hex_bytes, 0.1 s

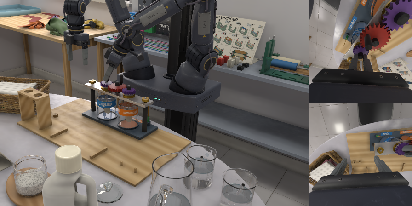R -316 413 1356, 0 100 0, 81 0 -59, 85. L -178 452 1258, -42 90 4, -11 -1 -99, 16. Base. Camera 1385, 2 41 91, 100 -5 0

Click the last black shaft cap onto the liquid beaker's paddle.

8008008008008008003A98167FF82E800800800FFF800800800
